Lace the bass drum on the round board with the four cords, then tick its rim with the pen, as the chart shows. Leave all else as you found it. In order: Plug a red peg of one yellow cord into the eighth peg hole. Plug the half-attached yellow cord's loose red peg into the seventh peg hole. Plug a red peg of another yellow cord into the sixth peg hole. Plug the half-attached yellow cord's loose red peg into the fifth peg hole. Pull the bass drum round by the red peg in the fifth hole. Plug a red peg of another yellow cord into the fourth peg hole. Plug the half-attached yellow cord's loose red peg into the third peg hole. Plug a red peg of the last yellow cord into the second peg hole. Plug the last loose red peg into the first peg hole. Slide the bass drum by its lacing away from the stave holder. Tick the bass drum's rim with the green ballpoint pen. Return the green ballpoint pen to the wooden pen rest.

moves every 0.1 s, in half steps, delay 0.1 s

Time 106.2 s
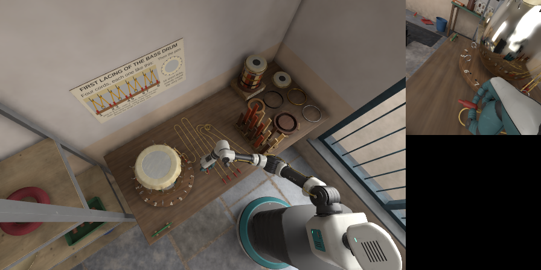C568 R513836330500598480404494471003t518534606i518557608m506545563r490543556l478542551e612801326

R471464565499530522500t501508496i502492495
R474458561494528527500t501507496i502493496
R478454560491526530500t501508496i502492496
R479452557490524528500t501506497
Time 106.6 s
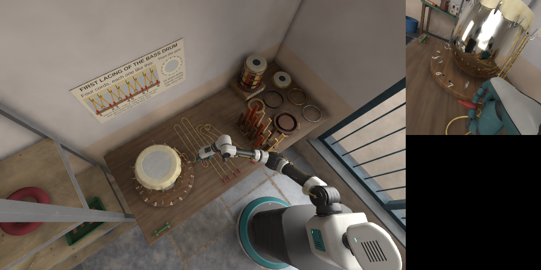C568 R506829343479595478403477492002t518534606i520557608m506545563r490543556l478542551e616797332

R479444546491520526500t501507497
R475432533492516521500t501506497i500493496r500501499
R468416507496510515500i500494497
R462404488t501502499i500496499
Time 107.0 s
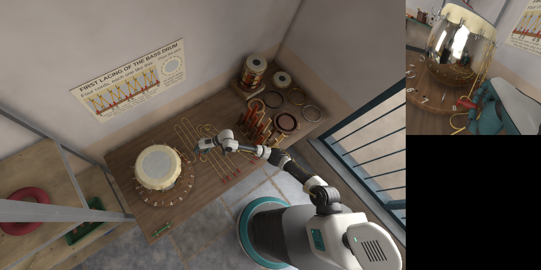C568 R500816350463590476407463504002t518534606i519557608m506545563r490543556l478542551e615793335

R458396474
R458392473i501496498r500500501
R466390476
R475388482
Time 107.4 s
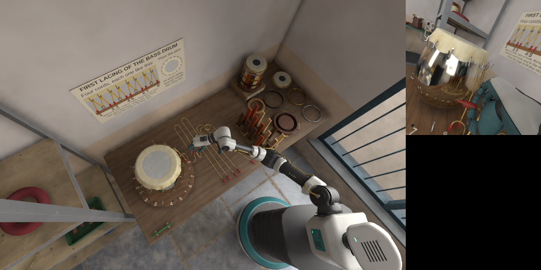C568 R491795345462590476407462505003t518534606i519558608m506545563r490543556l478542551e603789330

R484384487
R488386488
R483400486
R474416481
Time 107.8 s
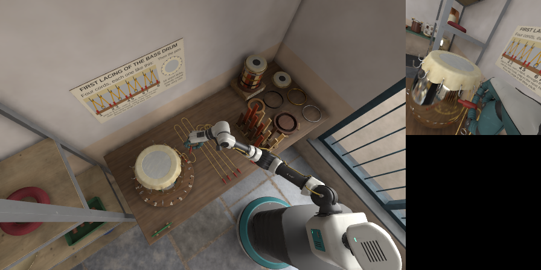C568 R487773343462590477408462505003t518534606i519558608m506545563r490543556l478542551e591779326

R458452473
R444482466
R439502459t500503498i500495497
R441502460t500504498i501494497
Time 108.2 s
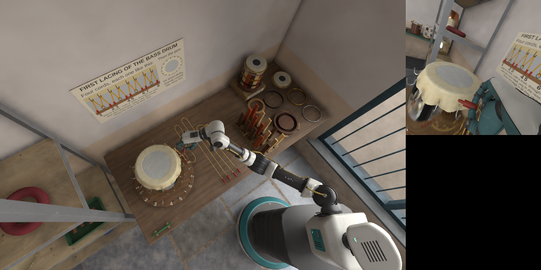C568 R477768337463590476407463504003t518534606i519558608m506545563r490543556l478542551e579771316

R450502461t500505497i501493496
R462498462t500506497r500500499
R484498459t500507496i501492495
R510498458t500504498i501495497
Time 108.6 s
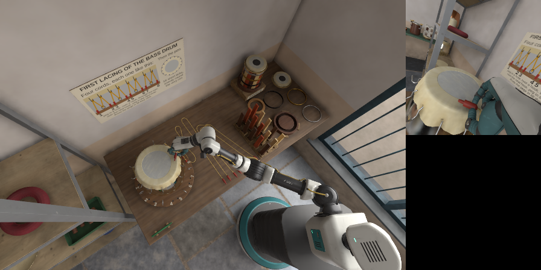C568 R468769329463590476407462504003t518534606i518557608m506545563r490543556l478542551e574767308

R533502466t501503499i501496498
R545504478
R559510494t501504498i501494497
R565514504t500505498
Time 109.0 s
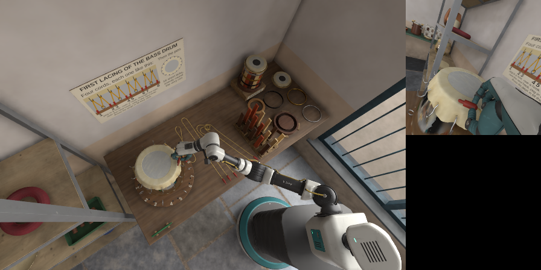C568 R476770325462590477408462505003t518534606i519558608m506545563r490543556l478542551e580779311

R568528510t500506497i501493496
R561540511t500507497i501492496
R552556515501496502500t501508496i502491495
R541568519504492505500
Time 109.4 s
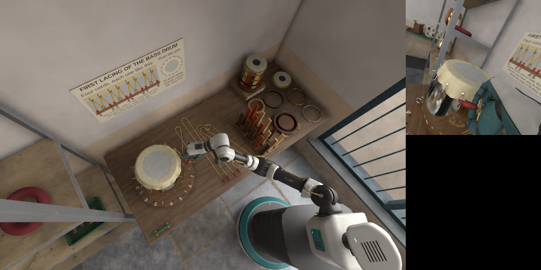C568 R488779328462589477408461504003t518534606i518557607m506545563r490543556l478542551e594789321

R525584528510486509500t501507496i502492496
R512592534514480513500t501504498i501495498
R506600539515478515500t500503499i500496498
R504602540515478515500
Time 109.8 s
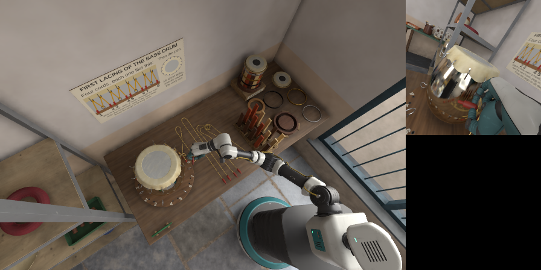C568 R491798334457588480412455489003t518534606i519557608m506545563r490543556l478542551e606794329

R503602538517478514500t500506498i501493497
R500598530515480515500t500507496i501492496
R495592519511486510500t501508496i502491496
R490580507t501509496i502490495
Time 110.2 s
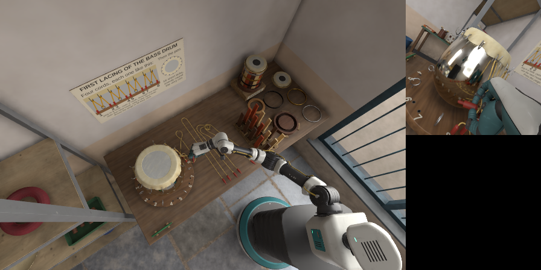C568 R490819342452586482419448473002t517534606i518557608m506545563r490543556l478542551e607795329

R488560498503498501500t501510496
R491542495t501507497i500493496
R497518497t501505498i500495498
hold
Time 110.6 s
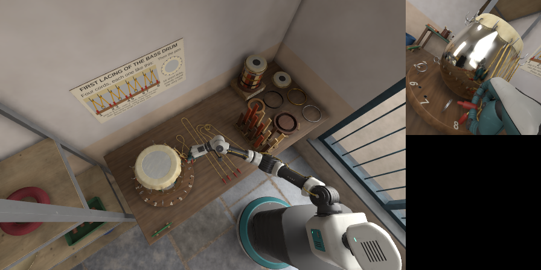C568 R488829341451586483419448472003t517534606i518557608m506545563r490543556l478542551e603796325

hold
Rr500500501
hold
hold
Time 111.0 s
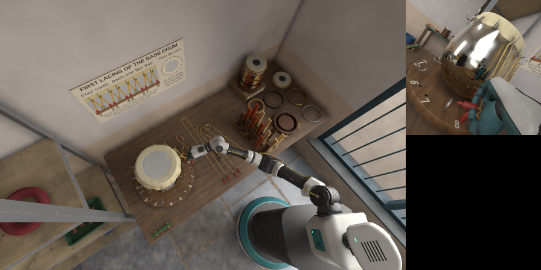C568 R488829341451586483419448472003t517534607i519557609m506545563r490543557l478542551e603796325

R503494497
hold
hold
R504494498
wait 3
R498504496498502501500
R494512496496506502500
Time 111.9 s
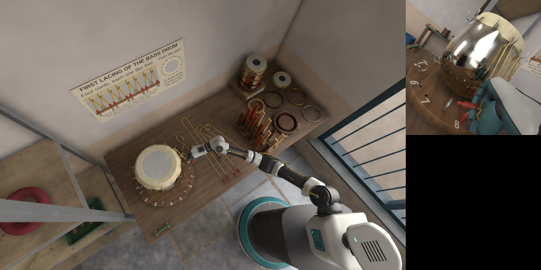C568 R488829341451586483419448472003t517534607i519557609m506545563r490543557l478542551e603796325

R490524491493510503500
R487530490491512504500
R489530485491510504500
R495520483494504502500
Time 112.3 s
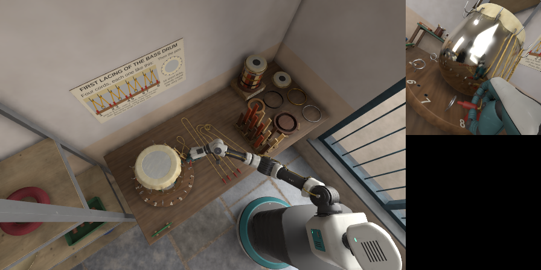C568 R485836340448583481419445481003t517534607i519557609m506545563r490543557l478542551e601798321

R499516478496500500500
R503510477496498500500
R505506481496496500500
R504502485
